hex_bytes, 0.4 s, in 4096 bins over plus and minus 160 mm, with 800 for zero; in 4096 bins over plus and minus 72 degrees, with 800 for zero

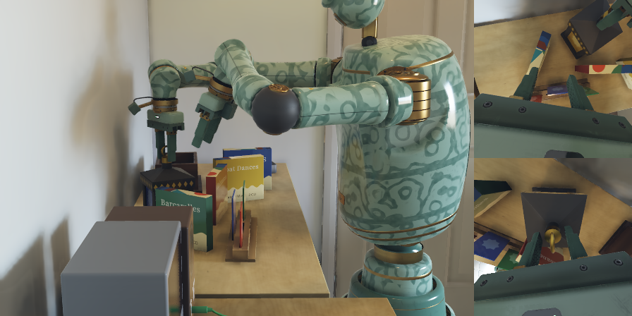R -190 369 1665, 0 100 -1, -63 1 78, 40. L -83 294 1502, -36 92 15, 40 1 92, 51. Base. Camera 1310, 0 22 98, 100 0 0

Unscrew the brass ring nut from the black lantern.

7FA7FB8067FC7FA285C7D8008008008008008008A6800800800
